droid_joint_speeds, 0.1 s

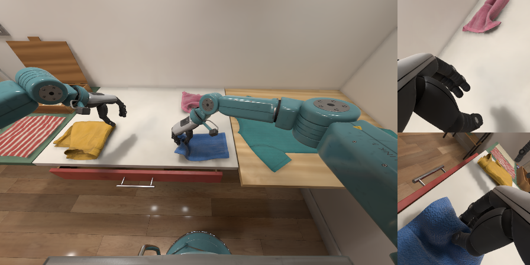R joints 89 12 -96 74 107 -46 -42, 505 66 159, 0 4 -100, -6 100 4, 1, tips 16 41 123, 22 58 126, 4 56 124. L joints 80 68 -69 105 73 -59 18, 553 322 255, -1 0 -100, -94 34 1, 40, tips 15 -19 124, 21 -74 125, 4 -74 125. Torso joints 241. Base. Head 0 50. Camera 172 0 623, 64 0 -77, 0 -100 0

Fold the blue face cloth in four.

[0.05, 0.35, 0.13, 0.34, 0.06, -0.01, 0.07, 1.00, 0.000, 0.000, 0.000, 0.000, 0.000, 0.000, 0.000, 0.000, 0.000, 0.00, 0.00, 0.00, 0.00, 0.00, 0.00, 0.00, 0.58, 0.000, 0.000, 0.000, 0.000, 0.000, 0.000, 0.000, 0.000, 0.000, 0.000, 0.000, 0.000, 0.00, 0.00, 0.00]
